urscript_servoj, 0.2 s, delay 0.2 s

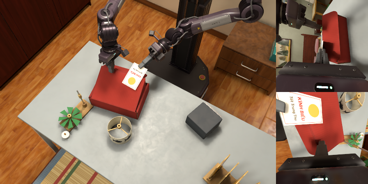R joints 23 0 -12 70 -36 -77 -44, 581 -95 163, 20 8 -98, 98 2 21, 0. L joints 3 23 -63 88 37 -11 -59, 490 14 166, 90 -30 -32, -34 0 -94, 0. Torso joints 927. Base. Camera 1103 429 1205, -41 -29 -87, -55 83 -2
servoj([0.3937, 0.0063, -0.2160, 1.2288, -0.6209, -1.3494, -0.7727]) # right
rq_move(255) # right
servoj([0.0595, 0.4058, -1.1032, 1.5379, 0.6501, -0.2005, -1.0341]) # left
rq_move(255) # left
set_torso([0.927])
set_base([0.000, 0.000, 0.0000])

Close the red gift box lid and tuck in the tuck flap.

servoj([0.0728, 0.2711, -1.1237, 1.4313, 0.7027, -0.1991, -1.0799]) # left
